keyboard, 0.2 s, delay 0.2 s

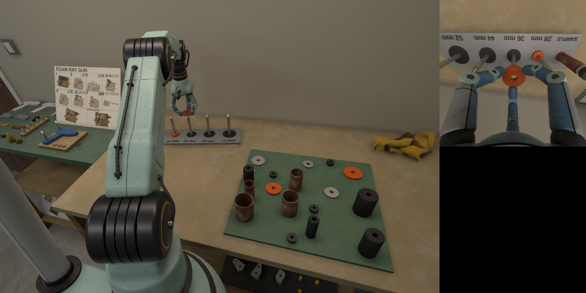R -188 525 925, 1 100 0, -82 0 58, 39, tips 0 -24 146, 24 13 147, -25 15 146. Base. Camera 664, -6 62 78, 100 9 0

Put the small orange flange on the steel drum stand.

> f10 x15
